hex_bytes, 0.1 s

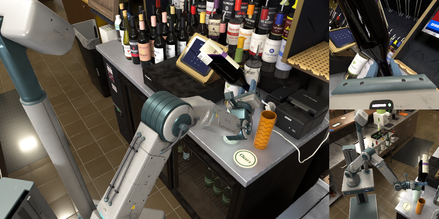R 294 566 802, 37 -16 91, 67 -63 -38, 33. Camera 839, -3 64 77, 100 5 0

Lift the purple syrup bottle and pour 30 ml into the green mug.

7E48167FC7E57FB887C03
